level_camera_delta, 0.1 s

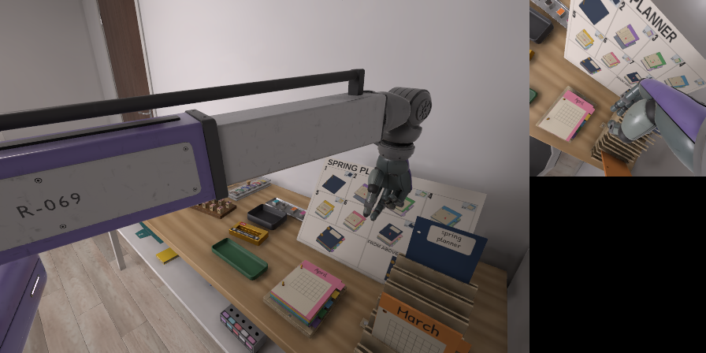R 236 279 470, -41 83 -38, 58 55 60, 15, tips 15 33 121, 23 63 123, 6 63 123, -8 31 78, -18 32 70. Base. Camera 517, 0 38 92, 100 -1 0

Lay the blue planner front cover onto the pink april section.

R525461481515500485501t500500500i500500499m500501500r500500500l500500501 B500500500
